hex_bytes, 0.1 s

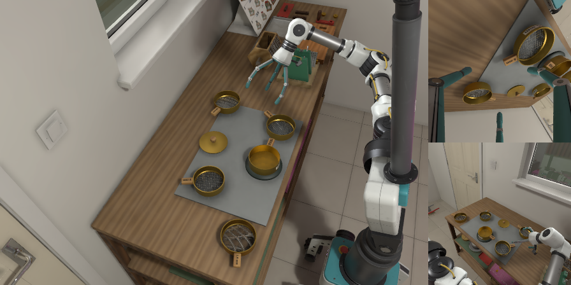R 156 1033 1130, -46 82 -34, -27 -49 -83, 148, tips 0 -81 199, 69 40 199, -69 40 199. Camera 1156, -4 77 64, 100 6 0

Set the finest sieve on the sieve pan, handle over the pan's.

7208148608EC7D87B4272800800800800800800800800800
